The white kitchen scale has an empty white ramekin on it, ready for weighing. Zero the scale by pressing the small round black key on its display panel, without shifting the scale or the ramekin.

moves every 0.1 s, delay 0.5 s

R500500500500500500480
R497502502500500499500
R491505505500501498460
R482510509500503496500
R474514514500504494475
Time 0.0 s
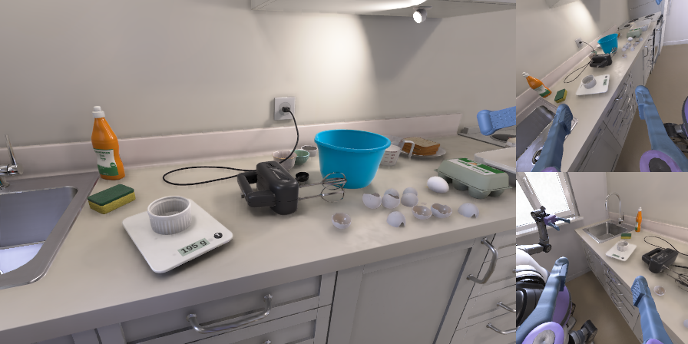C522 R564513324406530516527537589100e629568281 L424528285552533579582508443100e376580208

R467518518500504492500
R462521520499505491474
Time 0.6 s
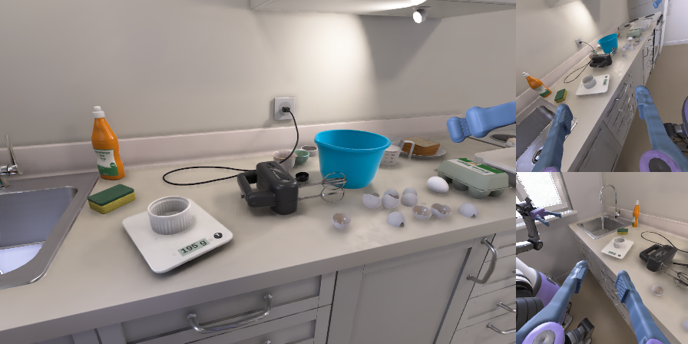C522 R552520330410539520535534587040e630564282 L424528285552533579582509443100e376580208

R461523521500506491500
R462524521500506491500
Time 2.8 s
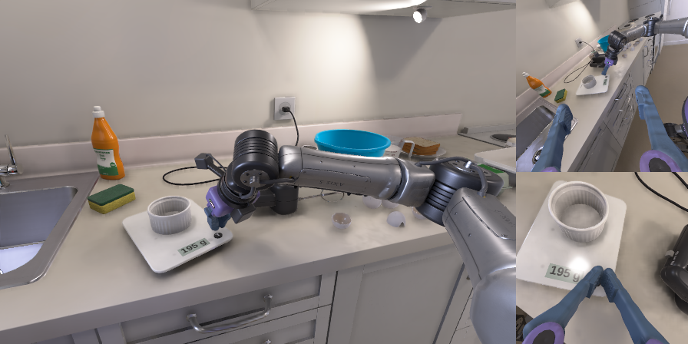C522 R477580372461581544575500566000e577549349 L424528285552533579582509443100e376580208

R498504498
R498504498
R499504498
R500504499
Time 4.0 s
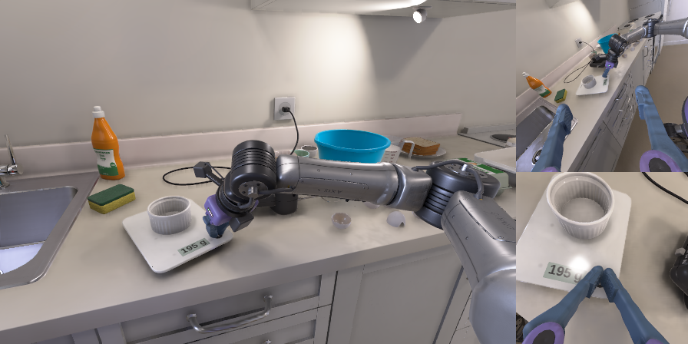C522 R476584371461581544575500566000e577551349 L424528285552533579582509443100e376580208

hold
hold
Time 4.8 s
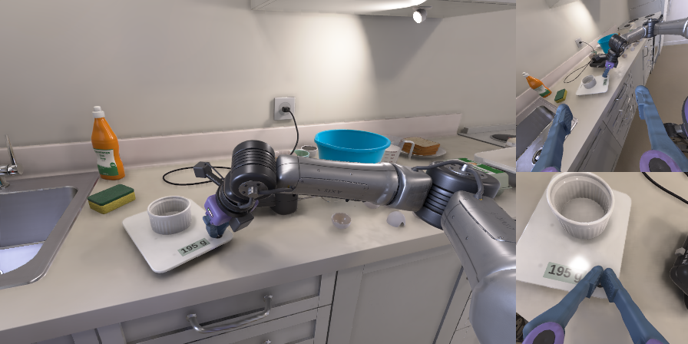C522 R476583371461581544575500566000e577551349 L424528285552533579582509443100e376580208

R513467484500500500540
R516470482500500499540
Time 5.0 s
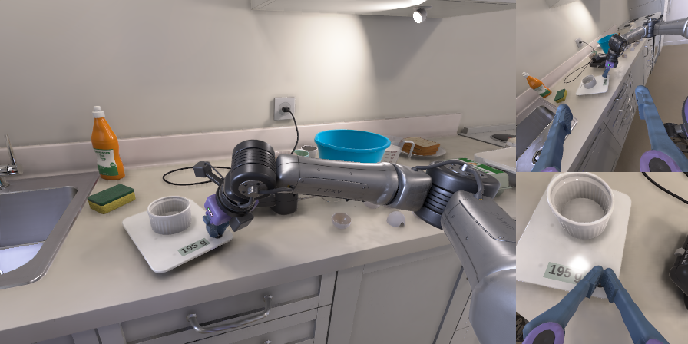C522 R476582371461581544575500566000e577550349 L424528285552533579582509443100e376580208

R516475481500500499540
R513482484500500500540
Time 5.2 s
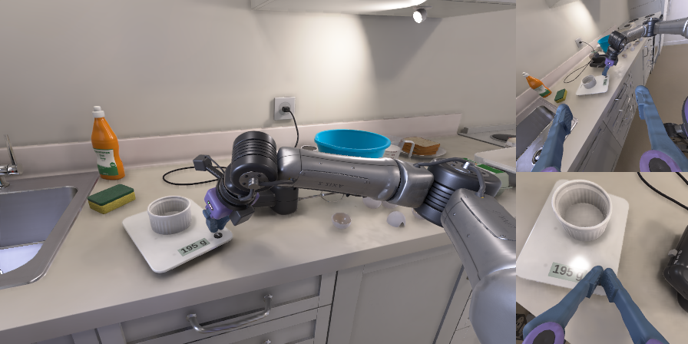C522 R477577370461581544575500566000e577548349 L424528285552533579582509443100e376580208

R509488490499500500532
R505494496
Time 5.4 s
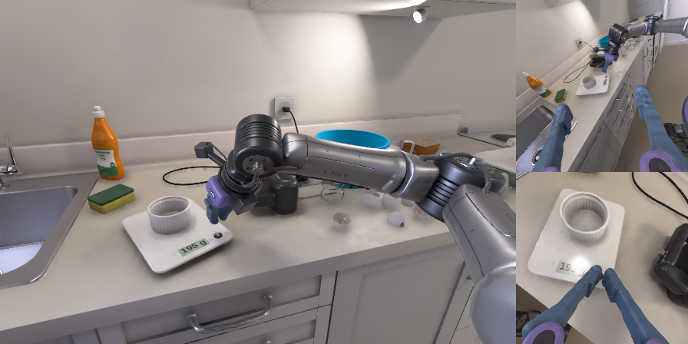C522 R479570367461581544575500566026e578546349 L424528285552533579582509443100e376580208

R501498499500500500500
hold
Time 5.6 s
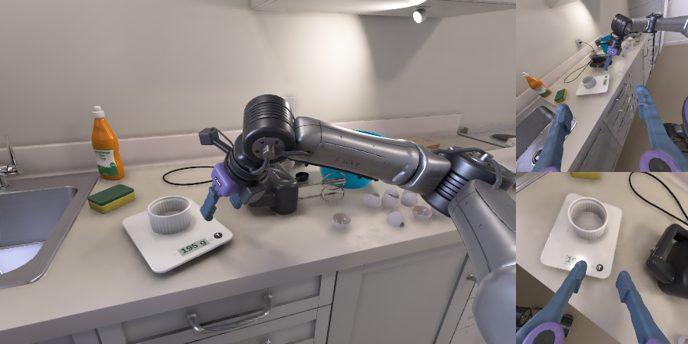C522 R483563363462581544575500566058e580544348 L424528285552533579582509443100e376580208

hold
hold
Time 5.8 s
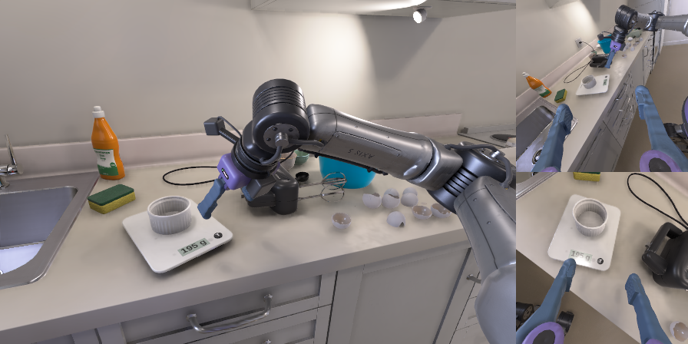C522 R486560360461581544575500566099e582543348 L424528285552533579582509443100e376580208

hold
hold
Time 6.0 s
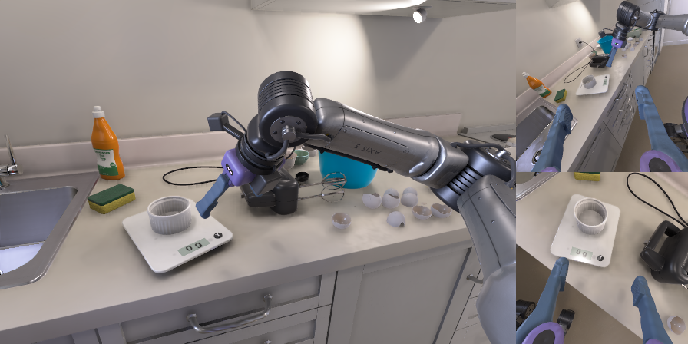C522 R487559359461581544575500566100e582542347 L424528285552533579582509443100e376580208

hold
hold
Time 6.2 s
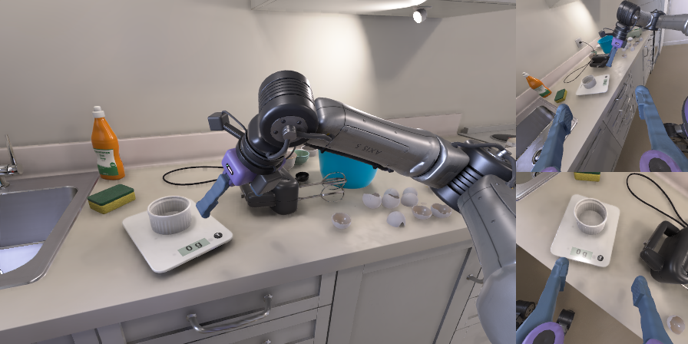C522 R487559359461581544575500566100e582542347 L424528285552533579582509443100e376580208

hold
hold
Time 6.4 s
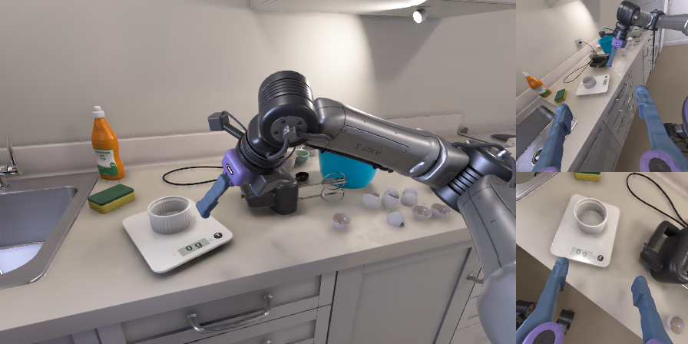C522 R487559359461581544575500566100e582542347 L424528285552533579582509443100e376580208

hold
hold
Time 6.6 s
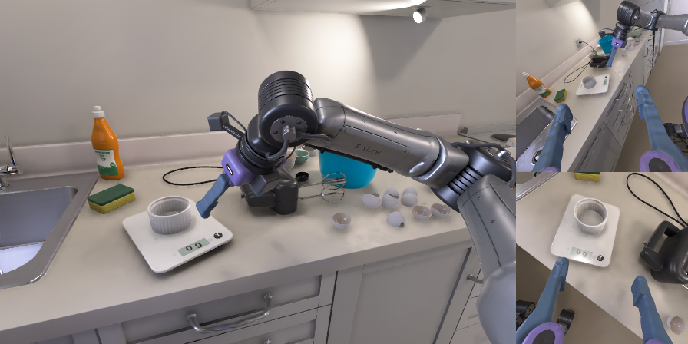C522 R487559359461581544575500566100e582542348 L424528285552533579582509443100e376580208

hold
hold
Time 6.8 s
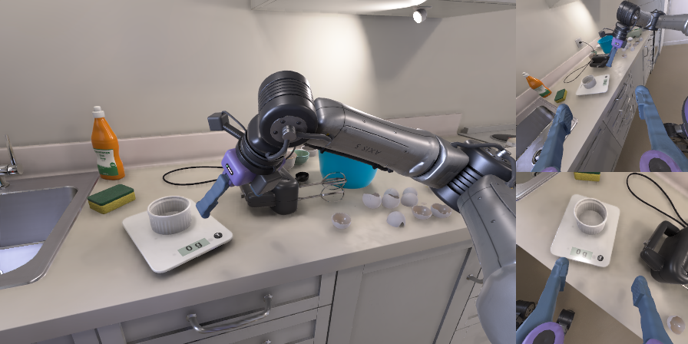C522 R487559359461581544575500566100e582542348 L424528285552533579582509443100e376580208

done
